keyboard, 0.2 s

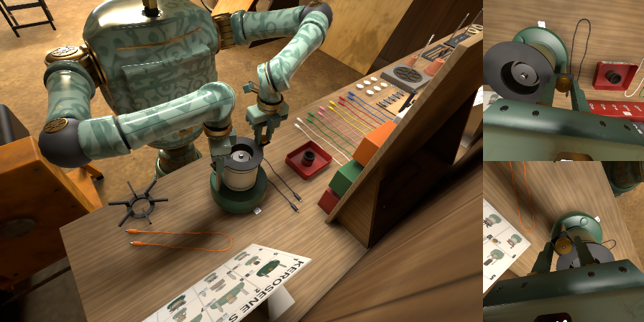R -34 532 422, 0 100 0, -23 0 97, 42. L 97 530 520, 0 100 0, 89 0 45, 28. Base. Camera 746, 5 78 63, 100 -6 0

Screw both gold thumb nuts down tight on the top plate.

L> z14
